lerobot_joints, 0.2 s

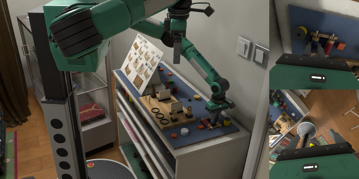R joints 132 61 -110 117 -65 97 -126, 467 -307 558, 0 0 -100, 0 -100 0, 110. L joints 68 7 -108 46 88 -60 -18, 690 79 26, 0 0 -100, -87 -49 0, 21. Torso joints 797. Base. Camera 460 -1191 911, -13 86 -49, 99 14 -2
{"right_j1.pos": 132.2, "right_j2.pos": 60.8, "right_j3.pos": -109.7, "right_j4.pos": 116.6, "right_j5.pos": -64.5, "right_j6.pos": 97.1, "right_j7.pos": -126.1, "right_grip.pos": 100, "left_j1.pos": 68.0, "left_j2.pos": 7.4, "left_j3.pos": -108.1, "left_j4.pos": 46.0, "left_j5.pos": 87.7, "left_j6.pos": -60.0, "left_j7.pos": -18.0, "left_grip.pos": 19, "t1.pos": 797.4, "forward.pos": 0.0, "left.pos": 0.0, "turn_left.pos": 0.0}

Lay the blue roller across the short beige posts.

{"right_j1.pos": 132.2, "right_j2.pos": 60.8, "right_j3.pos": -109.7, "right_j4.pos": 116.6, "right_j5.pos": -64.5, "right_j6.pos": 97.1, "right_j7.pos": -126.1, "right_grip.pos": 100, "left_j1.pos": 68.4, "left_j2.pos": 7.8, "left_j3.pos": -108.0, "left_j4.pos": 47.0, "left_j5.pos": 87.6, "left_j6.pos": -60.3, "left_j7.pos": -17.5, "left_grip.pos": 11, "t1.pos": 797.5, "forward.pos": 0.0, "left.pos": 0.0, "turn_left.pos": 0.0}
